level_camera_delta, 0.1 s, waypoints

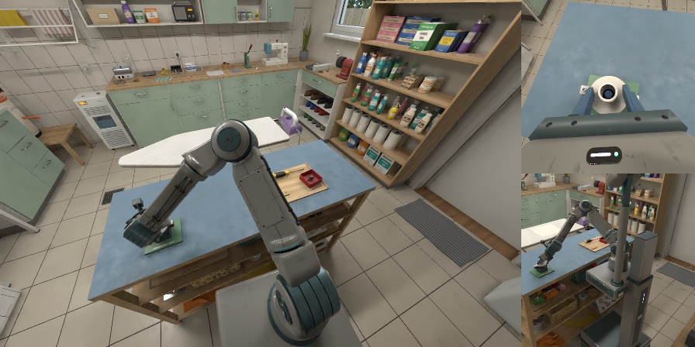R -410 614 347, -40 76 51, 78 -1 62, 52. Base. Head -18 44. Camera 709, 0 70 72, 100 0 0

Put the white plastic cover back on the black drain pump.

R501495500499500501501 B500500500
